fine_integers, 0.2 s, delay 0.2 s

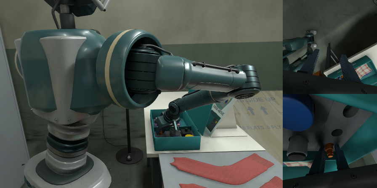R 444 -46 862, 22 54 -81, -92 39 1, 22. L 332 267 1125, 0 0 -100, 99 -17 0, 50. Base. Camera -284 -481 1309, 77 58 -28, 60 -80 -3
44412,-4565,86233,-14238,21614,4696,2239,33152,26679,112508,-23975,-20264,-64,4989,0,0,0

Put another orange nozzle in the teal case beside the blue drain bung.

44307,-4807,89108,-14289,21649,4614,2230,33152,26684,112499,-23975,-20263,-62,4989,-1,14,-1
